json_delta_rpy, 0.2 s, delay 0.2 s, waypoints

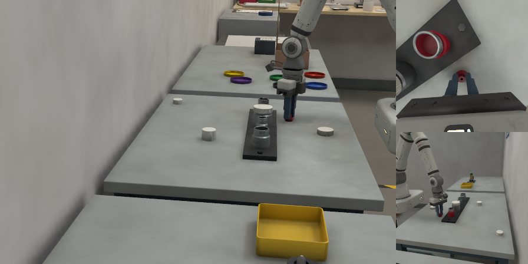R 440 -107 23, 1 0 -100, -49 -87 -1, 19. Base. Camera 513 1770 539, 12 -95 -30, -99 -13 2

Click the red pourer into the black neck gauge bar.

{"arm": {"position": {"x": 0.3, "y": 0.0, "z": 5.8}, "rotation": {"roll": -0.3, "pitch": 0.2, "yaw": 0.2}, "grip": 0.09}, "base": {"forward": 0.2, "left": 0.0, "turn_left": 0.0}}
